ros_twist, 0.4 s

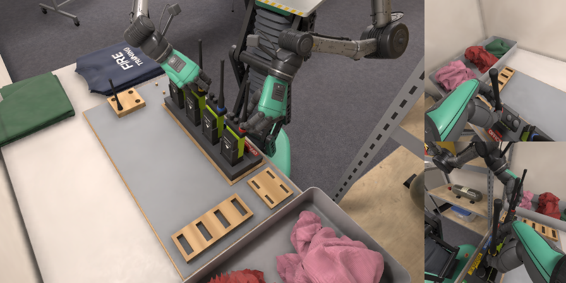R 392 -4 227, -51 1 -86, 13 99 -6, 26, tips 15 26 124, 24 68 125, 7 67 125, -10 40 66, -21 39 60. L 442 194 231, 19 -45 -87, -75 -64 16, 11, tips 13 -33 124, 24 -59 125, 7 -59 126, -10 -40 64, -21 -39 58. Base. Camera 888 441 786, -48 -39 -79, -63 78 0

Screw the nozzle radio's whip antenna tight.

right_twist: {linear: {x: 0.000, y: 0.007, z: 0.002}, angular: {x: 0.00, y: 0.01, z: 0.91}}
right_gripper: {position: 0.027}
right_thumb: {thumb_x: 0.000, thumb_y: 0.000, thumb_z: 0.000}
right_index: {index_x: 0.000, index_y: 0.000, index_z: 0.000}
right_middle: {middle_x: 0.000, middle_y: 0.000, middle_z: 0.000}
right_ring: {ring_x: 0.000, ring_y: 0.000, ring_z: 0.000}
right_little: {little_x: 0.000, little_y: 0.000, little_z: 0.000}
left_twist: {linear: {x: 0.001, y: 0.000, z: 0.001}, angular: {x: -0.01, y: 0.00, z: -0.47}}
left_gripper: {position: 0.000}
left_thumb: {thumb_x: 0.001, thumb_y: -0.006, thumb_z: -0.001}
left_index: {index_x: -0.001, index_y: 0.004, index_z: -0.001}
left_middle: {middle_x: 0.001, middle_y: 0.003, middle_z: -0.002}
left_ring: {ring_x: 0.000, ring_y: 0.000, ring_z: -0.004}
left_little: {little_x: 0.002, little_y: -0.001, little_z: -0.004}
cmd_vel: {linear: {x: 0.000, y: 0.000}, angular: {z: 0.000}}
